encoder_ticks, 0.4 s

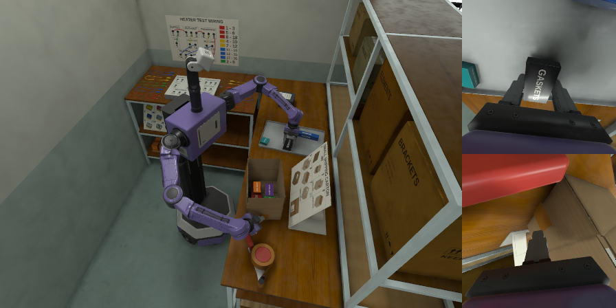R joints 71 48 105 64 -26 -81 -39, 631 -219 81, 12 80 -59, -91 32 25, 0. L joints 105 82 64 102 -55 -86 -35, 466 409 36, 5 -20 -98, 97 24 0, 54. Torso joints 788. Base. Camera 927 -859 1276, -42 56 -72, 81 59 -1
2853,2593,3244,2774,1756,1131,1606,0,3240,2984,2774,3205,1423,1074,1646,54,788,0,0,2048

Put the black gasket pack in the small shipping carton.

2853,2592,3244,2773,1756,1130,1606,0,3337,2979,2816,3248,1517,941,1797,49,789,0,0,2048
